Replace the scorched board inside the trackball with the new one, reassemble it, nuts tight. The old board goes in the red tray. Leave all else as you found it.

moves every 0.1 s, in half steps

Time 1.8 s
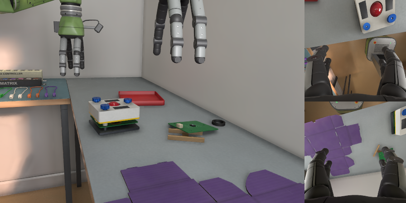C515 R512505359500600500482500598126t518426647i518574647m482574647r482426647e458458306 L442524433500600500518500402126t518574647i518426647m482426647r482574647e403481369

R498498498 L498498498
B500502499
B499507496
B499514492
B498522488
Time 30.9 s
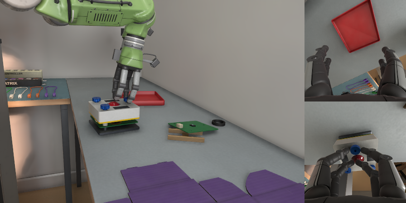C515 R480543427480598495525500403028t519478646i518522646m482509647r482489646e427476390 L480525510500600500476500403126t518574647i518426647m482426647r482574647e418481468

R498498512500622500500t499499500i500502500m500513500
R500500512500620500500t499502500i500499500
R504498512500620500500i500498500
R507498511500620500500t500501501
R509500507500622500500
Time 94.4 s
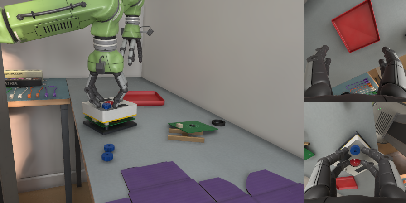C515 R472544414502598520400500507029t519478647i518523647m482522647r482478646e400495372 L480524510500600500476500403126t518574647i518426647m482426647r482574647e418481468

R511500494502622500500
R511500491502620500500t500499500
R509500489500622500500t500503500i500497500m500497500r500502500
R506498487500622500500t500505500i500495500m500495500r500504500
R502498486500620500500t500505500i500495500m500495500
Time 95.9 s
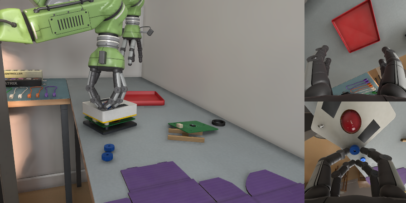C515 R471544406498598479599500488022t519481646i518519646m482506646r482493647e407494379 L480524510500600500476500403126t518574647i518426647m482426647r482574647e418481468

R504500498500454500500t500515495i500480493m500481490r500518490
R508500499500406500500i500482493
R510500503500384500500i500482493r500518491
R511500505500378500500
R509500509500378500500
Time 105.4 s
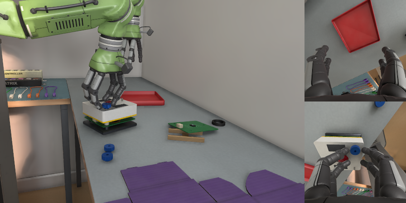C515 R469544413486598515425500434029t519478646i518523647m482521647r482479646e406491375 L480524510500600500476500403126t518574647i518426647m482426647r482574647e419482468

R511498507500622500500
R512500502500620500500
R512500498500620500500
R512500496500622500500
R511500493500622498500
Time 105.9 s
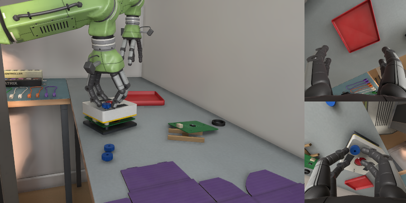C515 R473544414507598519407500538028t519478646i518522647m482522647r482478646e399495372 L480524510500600500476500403126t518574647i518426647m482426647r482574647e419482468

R509498491500620498500
R507498489500620500500
R504498485500622500500
R502500484500622500500t499504500i500495500m500495500r500505500
R498500484500622500500
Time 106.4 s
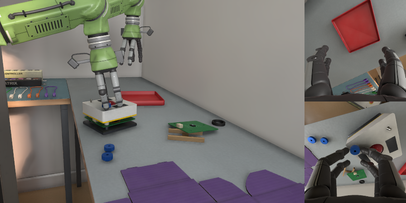C515 R475544410520598501493500600026t519479646i518521647m482521647r482479646e397497372 L480524510500600500476500403126t518574647i518426647m482426647r482574647e419482468

R496500486500620500500t500504500i500495500m500495500r500505500
R492498487500620500500t500499500i500499500m500495500r500505500
R488498487500620500500m500495500r500505500
R487498490500622498500m500495500r500505500
R485500492500622500500m500495500r500505500
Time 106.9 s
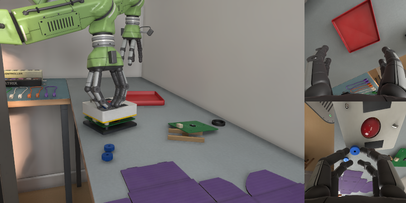C515 R473543407511598482586500551024t518480647i518519647m482513647r482487647e403496377 L480524510500600500476500403126t518574647i518426647m482426647r482574647e419482468

R485500494500620500500m500495500r500505500
R488498498500598500500m500495500r500505500
R492498499500552500500m500495500r500505500
Rt500501500i500497499m500498499r500502499
Rt500506499i500491497m500493497r500507497
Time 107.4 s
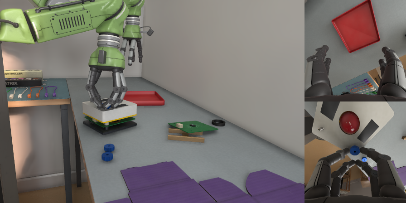C515 R471544406497598479599500486023t518480646i518519647m482507647r482493647e408495379 L480524510500600500476500403126t518574647i518426647m482426647r482574647e419482468

Rt500509497i500485495m500488494r500512494
R500500498500478500500t500510496i500483494m500486493r500514493
R506500499500432500500
R510500501500394500500t500510497
R510500503502380500500i500484494
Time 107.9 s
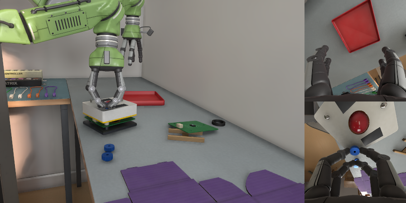C515 R473544406506598480596500529019t518482646i518517646m482505646r482494646e405495378 L480524510500600500476500403126t518574647i518426647m482426647r482574647e419482468

R509500505502378500500
R507502507500380500500
R506500511500380498500
R502500512500380498500
R500500512500380500500
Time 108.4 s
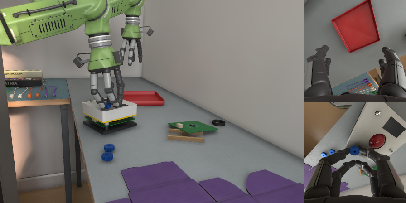C515 R475544409520598496517500599019t518482646i518517647m482505646r482494646e397497373 L480524510500600500476500403126t518574647i518426647m482426647r482574647e419482468

R496500513500380500500
R494500513502378500500
R491502511500378500500
R489502509500378500500
R487500508500380500500
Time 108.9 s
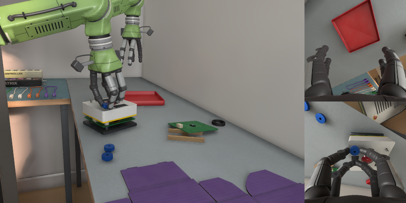C515 R473544413512598516419500559019t518482646i518516646m482505646r482494646e397496372 L480524510500600500476500403126t518574647i518426647m482426647r482574647e419482468

R484500504500380500500
R484500502502380500500
R484500498502378500500
R483500496500378500500
R485500494500378500500
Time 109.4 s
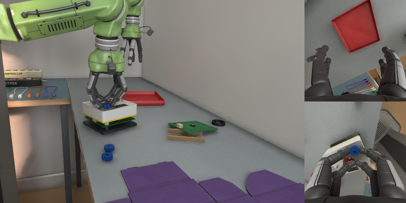C515 R469544413491598518411500454019t519482646i518517646m482505646r482494646e404492374 L480524510500600500476500403126t518574647i518426647m482426647r482574647e419482468

R487500492500380500500
R489500489500378500500
R492500487500378500500
R494500487500378500500
R496500486500378500500
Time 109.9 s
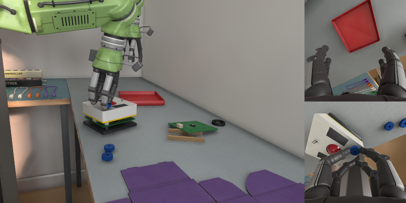C515 R467544410480598500501500400019t519482646i518517647m482505646r482494646e410486378 L480524510500600500476500403126t518574647i518426647m482426647r482574647e419482468

R500500486500378500500t500505498i500491497m500492497r500508497
R504498487498378500500t500501500i500499500m500499500r500501500
R501498492498424500500t500499500i500501500m500501500r500499500e497474504 Le500502500
R496498501500516500500t500498500m500501500r500499500e502488500
R491500507500588500500t500497500i500501499m500502499r500498499 Le500494498
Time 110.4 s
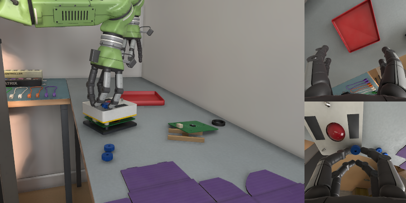C515 R468543407484598487563500422023t519481646i518520647m482507646r482493646e410480379 L480524510500600500476500403126t518574647i518426647m482426647r482574647e419482468

R493500511500618500500t500497500i500501499m500502499r500498499
R496498513500622500500t500495500i500504499m500510500r500490500
R498498512500620500500t500497500i500504500m500513501r500487501
R500498512500620500500t499500500i500502500m500511501
R504500512500620498500t500502500i500499500
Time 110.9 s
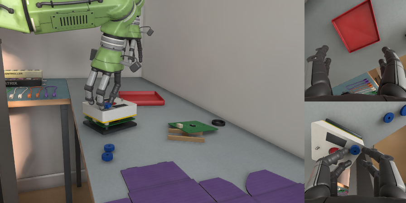C515 R467543412481598508460500408031t518476647i518524646m482519646r482481646e408487376 L480524510500600500476500403126t518574647i518426647m482426647r482574647e418481468

R507500511500620498500m500503500r500497500
R509498509500622500500
R511498505500622500500
R512500502500620500500
R512500500500620500500
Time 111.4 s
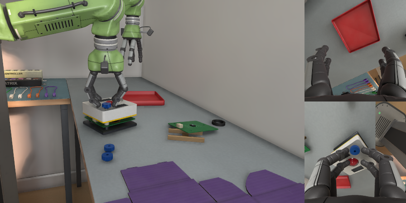C515 R471543414499598520400500494028t519478647i518522646m482522647r482478646e401493373 L480524510500600500476500403126t518574647i518426647m482426647r482574647e418481468

R512500496500622500500
R511500493500622500500t500505500i500496500m500495500r500505500
R509498489500622500500
R506498487502622500500t500505500i500496500m500495500
R504500487500620500500t500499500i500496500m500495500r500505500
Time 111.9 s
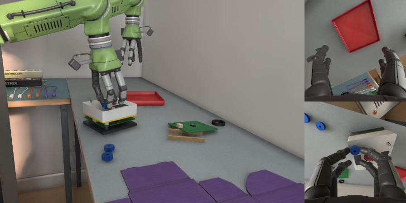C515 R475543412518598510451500587022t518481647i518519646m482517647r482482646e396495371 L480524510500600500476500403126t518574647i518426647m482426647r482574647e418481468

R502500486500620500500i500501500m500495500r500505500
R498500484500622500500m500495500r500505500
R494498485500622498500i500501500m500495500r500505500
R492498485500622500500m500495500r500505500
R490498487500620500500m500495500r500505500
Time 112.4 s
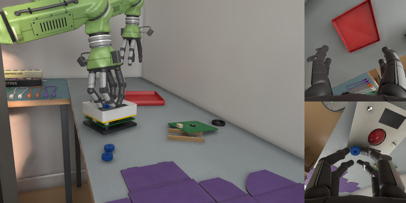C515 R474543408517598489556500583024t519480647i518520647m482510647r482489647e399495374 L480524510500600500476500403126t518574647i518426647m482426647r482574647e418481468

R489500489500620500500m500495500r500505500
R485500492500620500500m500495500r500505500
R483498496500620500500t500504499i500495499m500496498r500504498
R488498498500576500500t500509497i500488496m500490495r500509495
R500500498500484500500t500512496i500483494m500485492r500515492
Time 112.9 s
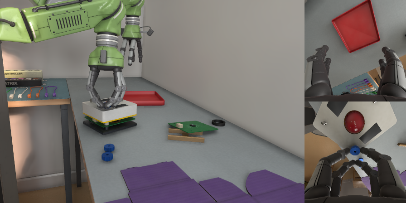C515 R471543406500598479600500499021t518482646i518519646m482506646r482494646e406494379 L480524510500600500476500403126t518574647i518426647m482426647r482574647e418481468

R508500501500410500500r500514493
R510500503500382500500
R511500507500378500500
R509500509500378500500
R506500511502378500500
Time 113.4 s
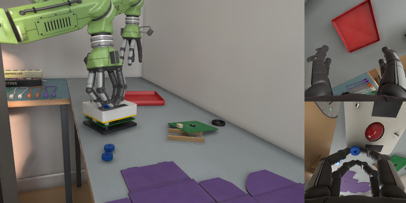C515 R475544408517598488557501582019t519483646i518518646m482505646r482494646e400495375 L480524510500600500476500403126t518574647i518426647m482426647r482574647e418481468

R504500514502380500500
R500500514500380500500
R496500515500380498500
R494500513502380498500
R491500511500380500500
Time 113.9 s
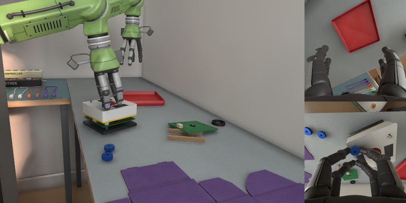C515 R475544412518598510453500588019t519482646i518517646m482505646r482494646e396496371 L480524510500600500476500403126t518574647i518426647m482426647r482574647e419481468

R487500510500378500500
R485500508500378500500
R485500506500380500500
R482500502500380500500
R482500498502378500500
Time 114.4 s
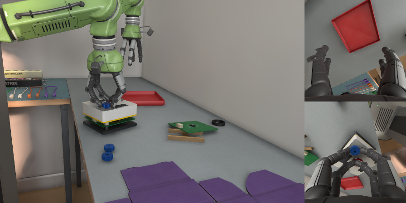C515 R471544414499598520400500497019t519482646i518517646m482505646r482494646e401493373 L480524510500600500476500403126t518574647i518426647m482426647r482574647e418481468

R483500496500378500500
R485500492500378500500
R487500490500378500500
R488500487500380500500
R492500487500380500500
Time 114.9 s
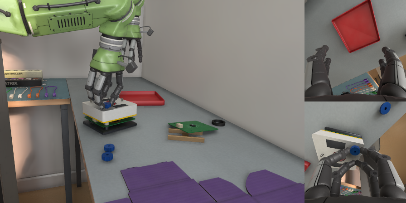C515 R467544412481598508458500409019t519482646i518517646m482505646r482494646e408488376 L480524510500600500476500403126t518574647i518426647m482426647r482574647e418481468

R494500485500378500500
R498500484500378500500
R502500486500378500500
R504500485500378500500
R505498489500402500500
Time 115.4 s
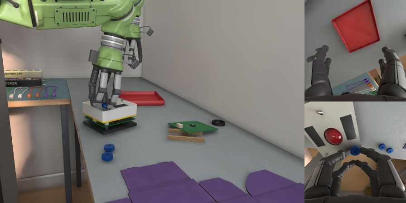C515 R468544407484598487563500422019t519483646i518518646m482505646r482494646e410481379 L480524510500600500476500403126t518574647i518426647m482426647r482574647e418481468

R501492494500448500500
R498488498
hold
hold
hold
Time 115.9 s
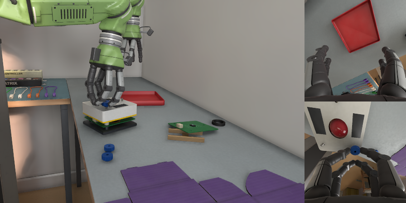C515 R468542407488598483579500439019t519483646i518518646m482505646r482494646e409480379 L480524510500600500476500403126t518574647i518426647m482426647r482574647e418481468

R498478498
R498460496500510500500
R499462490500546500500
R500476484500584500500
R502488484500606500500
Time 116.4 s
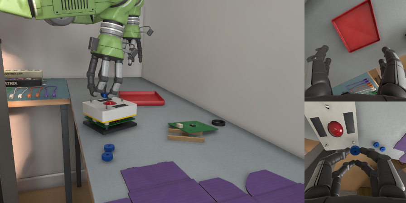C515 R468535405483598488555500417019t519483646i518518646m482505646r482494646e410478378 L480524510500600500476500403126t518574647i518426647m482426647r482574647e418481468

R504494483500612500500
R506498483500612500500
R508498483500610500500
R510500485500612500500
R514504482500612500500
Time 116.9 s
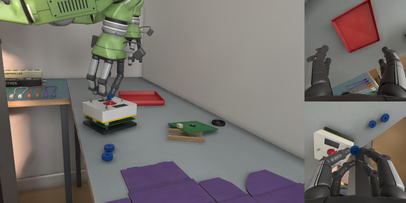C515 R471535402481598509457500410019t519483646i518518646m482505646r482494646e409485374 L480524510500600500476500403126t518574647i518426647m482426647r482574647e418481468

R518510480500612500500
R518518480500610500500
R518540480500604500500
R516562480500590500500
R510578487500556500500
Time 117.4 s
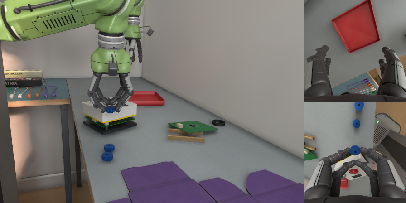C515 R476543397496598521402499482019t519483646i518518646m482505646r482494646e404494370 L480524510500600500476500403126t518574647i518426647m482426647r482574647e418481468

R503584494498524498500
R498576498
R496558501500500498500
R496536501
R498520498t500508497i501489496m500490495r500510495
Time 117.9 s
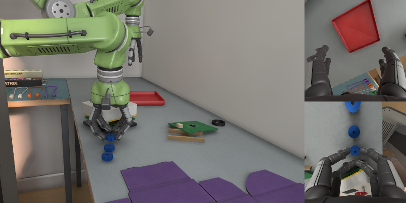C515 R477561397498598521400500493019t519483646i518518646m482505646r482494646e402496370 L480524510500600500476500403126t518574647i518426647m482426647r482574647e418481468

R500508498t500503499i500496499m500496499r500504499
R498504498t500499500i500501500m500501500r500499500
Rt500499500i500501500m500501500r500499500
Rt500498500i500501500m500502500r500498500
Rt500498500i500502500m500502500r500498500
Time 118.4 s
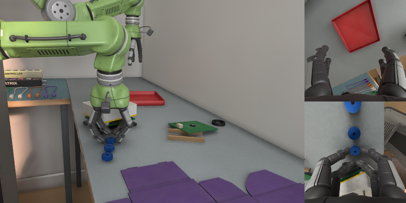C515 R477562396499598520400500493023t519481646i518519646m482507647r482492646e402497370 L480524510500600500476500403126t518574647i518426647m482426647r482574647e418481468

Rt500494500i500506500m500507500r500493500
Rt500491500i500510500m500515500r500485500
Rt500491500i500510500m500514500
Rt500494500i500508500m500510500
R498496498t500499500i500506500 L499498496500502500500t500499500i500501500m500501500r500499500
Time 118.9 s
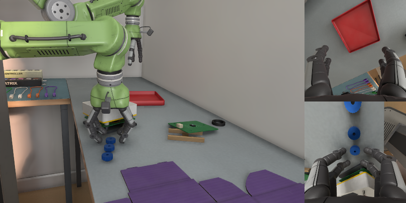C515 R477562396498598520400500493043t519470646i518529646m482522646r482478646e402497370 L480524510500600500476500403126t518574647i518426647m482426647r482574647e418481468

R498478498t500504500i500497500 L503502477500516500500
R500454500i500496500 L508506453500532500500
R500430500t500505500 L516508423500550500500
R498416498i500496500 L524510402500566500500
R501412492500504500500m500496499r500504499 L526514390500574500500
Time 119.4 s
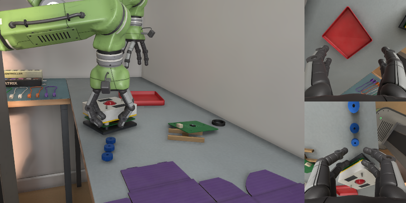C515 R477549396499598520400501493035t519476646i518527646m482524647r482477646e402495370 L484526495499600501444500417126t518573647i518427647m482427647r482573647e416482465

R507420479498508502500t500503499i500495499m500494498r500506498 L528514387498576498500
R521446447496516502500t500491503i500507503m500507503r500493503 L526514386498578498500e499516496
R534474417494528501500t500468504i500531504m500534505r500466505e518494496 L522514386498578500500e506518497
R539492400492534501500t500457501i500546501m500549501r500450501 L511512384498580500500
R543496396490536501500t500463497i500538497m500541497r500459497 L501510383498580500500
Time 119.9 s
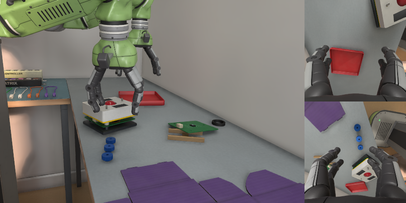C515 R484537380502599517401500512089t519447651i518552651m482551651r482449651e407493368 L490530465500600501403500475126t518573647i518427647m482427647r482573647e415486463

R543496396490536501500t500479496 L483510385498580500500
R543496396490536501500 L467506389498580500500
R543496396490534503500m500502499 L450504396496578501500
R541496396490534503500t500501500 L439502401496574501500
R543496396490536503500t500501500 L434508408498570500500
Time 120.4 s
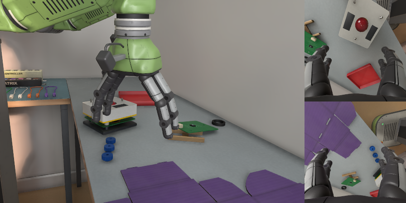C515 R495536352503600508410499543126t519426647i518573647m482573647r482427647e419489361 L480532437500600501410500545126t518573647i518427647m482427647r482573647e411487464

R543496398490536503500 L435518418498562500500
R543496400490534503500 L457532445496542501500
R540496404492534503500 L478540473498522502500
R532496423492528503500 L493528491
R523496447494520503500 L496510499498502500500
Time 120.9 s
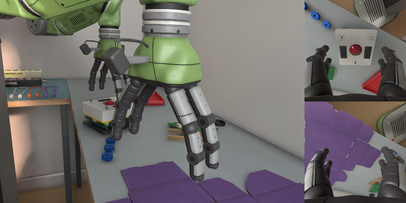C515 R506536326500600502427499569126t519427647i518573647m482573647r482427647e434482351 L471539424500600501430499572126t518573647i518427647m482427647r482573647e408490466

R511498472e517486490 Le500510500
hold
hold
R498496502
hold
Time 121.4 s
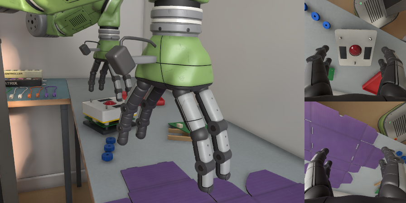C515 R508535323500600500430500571126t519427647i518573647m482573647r482427647e436480350 L471539424500600500430500572126t518573647i518427647m482427647r482573647e408491466

hold
R500500502
hold
hold
R498498502
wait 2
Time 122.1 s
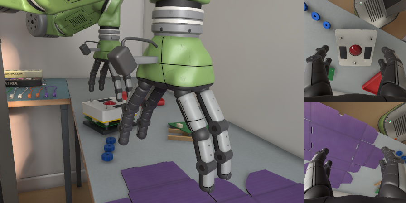C515 R508536323500600500430500571126t519427647i518573647m482573647r482427647e436480350 L471539424500600500430500572126t518573647i518427647m482427647r482573647e408491466

L500518502
L500536502
L500542502
L500536502500500500500t500497500i500503500m500503500r500497500
L498528502t500495500i500505500m500505500r500495500
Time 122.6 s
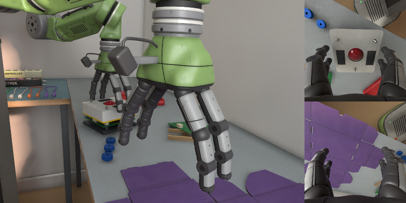C515 R508536323500600500430500571126t519427647i518573647m482573647r482427647e436480350 L471548424499600500430500572126t518571647i518429647m482429647r482571647e407493466

L496520501t500495500i500505500m500505500r500495500
L498510500t500496500i500504500m500504500r500496500
Lt500497500i500504500m500504500r500496500
Lt500498500i500504500m500504500r500496500
Lt500497500i500504500m500504500r500496500
Lt500499501i500504501m500504501r500496501
Lt500491502i500515503m500515503r500485503
Lt500484503i500526503m500526503r500474503
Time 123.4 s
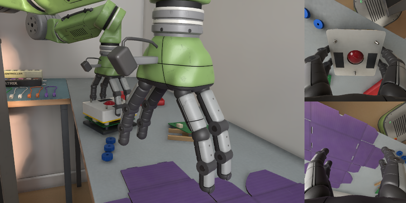C515 R508536323500600500430500571126t519427647i518573647m482573647r482427647e436480350 L471550424500600500430500572112t518565647i518437647m482437647r482564647e407493467

Lt500481502i500529502m500529502r500469502
hold
hold
L498498500
L496498502
hold
L498498500
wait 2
R491500521 L498480500
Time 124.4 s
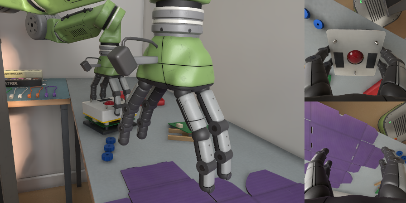C515 R508536323500600500430500571126t519427647i518573647m482573647r482427647e436480350 L471550424500600500430500572110t518564647i518437647m482437647r482563647e407493467

R482500547 L498462500
R469502575 L498450502
R464502593 L499448504
R459502606 L507450511
R460502608 L519456522
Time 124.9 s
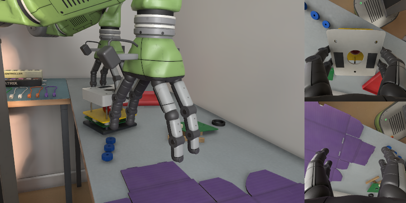C515 R501536343500600500430501571126t519427647i518573647m482573647r482427647e426486359 L472538425500600500430500572110t518564647i518437647m482437647r482563647e408490466

R460504608 L542470543
R460506608 L561486563
R460506608 L572496575
R462504608 L575500579
R460504608 L577500581
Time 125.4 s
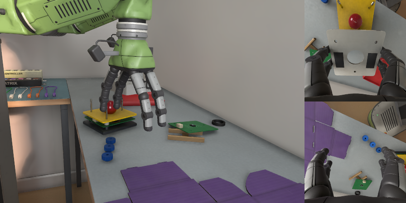C515 R491537371500600499430501571126t519427647i518573647m482573647r482427647e415491369 L487534441499600499430500572110t518564647i518437647m482437647r482563647e416490462

R459504606 L575500579
R459504606 L575502577
R459504606 L570510574
R459504606 L556536559
R459502606 L537564540
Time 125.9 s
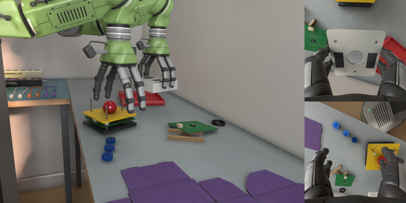C515 R480539400500600499430501571126t519427647i518573647m482573647r482427647e409493375 L506538460499600499430500572110t518564647i518437647m482437647r482563647e431490463

R459502606 L519580520
R461502600 L505582505
R468502579 L498570498
R477502555 L496552497
R487500528 L498534496
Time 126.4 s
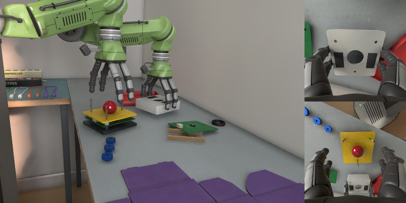C515 R471540423500600499430500571126t519427647i518573647m482573647r482427647e409493381 L509557463499600499430500572110t518564647i518437647m482437647r482563647e432494463

R495500509 L498520498t500487502i500521502m500521502r500477502
L498510498t500496501i500507502m500507502r500492502
Lt500501500i500499500m500499500r500501500
Lt500501500i500499500m500499500r500501500
R498498498 Lt500502500i500499500m500499500r500502500
Lt500502500i500498500m500498500r500502500
